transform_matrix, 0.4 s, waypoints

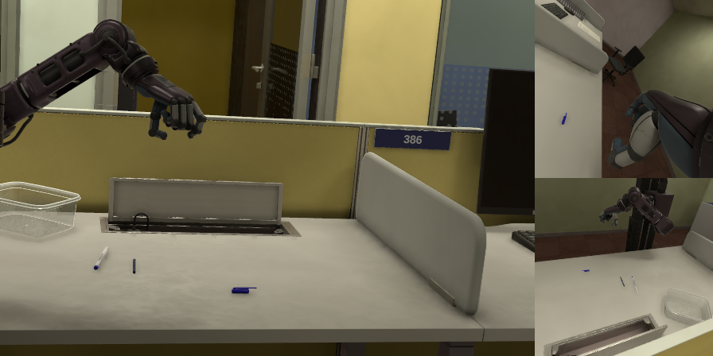R 293 -489 285, -10 -13 -99, -52 -84 16, 25, tips 13 13 91, 13 63 92, 5 37 63, -9 33 56, -18 33 50. Camera -1199 -260 545, 95 -25 -20, -24 -97 8
matrix: 0.849 -0.519 -0.104 0.293 -0.529 -0.839 -0.126 -0.489 -0.022 0.162 -0.987 0.285; gripper: 0.025; thumb: 0.013 0.013 0.091; index: 0.013 0.063 0.092; middle: 0.005 0.037 0.063; ring: -0.009 0.033 0.056; little: -0.018 0.033 0.050

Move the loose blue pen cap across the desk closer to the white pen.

matrix: 0.958 -0.180 -0.224 0.268 -0.165 -0.983 0.084 -0.529 -0.235 -0.044 -0.971 0.255; gripper: 0.016; thumb: 0.014 0.018 0.091; index: 0.015 0.057 0.091; ring: -0.009 0.033 0.055; little: -0.017 0.033 0.050
